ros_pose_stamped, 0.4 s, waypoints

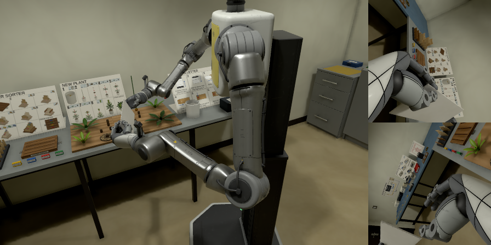R 542 -190 1034, -2 100 2, 92 2 -39, 39, tips 14 23 134, 25 78 136, 6 78 135, -11 79 131. L 511 73 1072, 18 -97 13, -94 -13 32, 0, tips 18 -45 133, 25 -59 134, 7 -58 134, -11 -70 130. Base. Camera 220 940 1530, 4 -88 -47, -100 -1 -5
right_pose: {position: {x: 0.5420, y: -0.1898, z: 1.0338}, orientation: {x: -0.579, y: -0.393, z: -0.390, w: 0.598}}
right_gripper: {position: 0.0392}
right_thumb: {thumb_x: 0.0140, thumb_y: 0.0228, thumb_z: 0.1343}
right_index: {index_x: 0.0252, index_y: 0.0780, index_z: 0.1356}
right_middle: {middle_x: 0.0062, middle_y: 0.0785, middle_z: 0.1353}
right_ring: {ring_x: -0.0112, ring_y: 0.0790, ring_z: 0.1310}
left_pose: {position: {x: 0.5108, y: 0.0728, z: 1.0724}, orientation: {x: 0.570, y: -0.332, z: 0.491, w: 0.569}}
left_gripper: {position: 0.0000}
left_thumb: {thumb_x: 0.0177, thumb_y: -0.0446, thumb_z: 0.1325}
left_index: {index_x: 0.0254, index_y: -0.0586, index_z: 0.1343}
left_middle: {middle_x: 0.0065, middle_y: -0.0581, middle_z: 0.1336}
left_ring: {ring_x: -0.0106, ring_y: -0.0704, ring_z: 0.1303}
base: {forward: 0.0000, left: 0.0000, turn_left: 0.000}

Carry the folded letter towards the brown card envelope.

right_pose: {position: {x: 0.5431, y: -0.1909, z: 1.0340}, orientation: {x: -0.578, y: -0.392, z: -0.392, w: 0.599}}
right_thumb: {thumb_x: 0.0135, thumb_y: 0.0224, thumb_z: 0.1342}
right_index: {index_x: 0.0251, index_y: 0.0782, index_z: 0.1356}
right_middle: {middle_x: 0.0061, middle_y: 0.0786, middle_z: 0.1353}
right_ring: {ring_x: -0.0112, ring_y: 0.0791, ring_z: 0.1310}
left_pose: {position: {x: 0.5113, y: 0.0718, z: 1.0723}, orientation: {x: 0.570, y: -0.332, z: 0.491, w: 0.569}}
left_thumb: {thumb_x: 0.0209, thumb_y: -0.0592, thumb_z: 0.1269}
left_index: {index_x: 0.0222, index_y: -0.0487, index_z: 0.1296}
left_middle: {middle_x: 0.0060, middle_y: -0.0509, middle_z: 0.1298}
left_ring: {ring_x: -0.0111, ring_y: -0.0709, ring_z: 0.1299}
base: {forward: 0.0009, left: 0.0130, turn_left: 0.051}
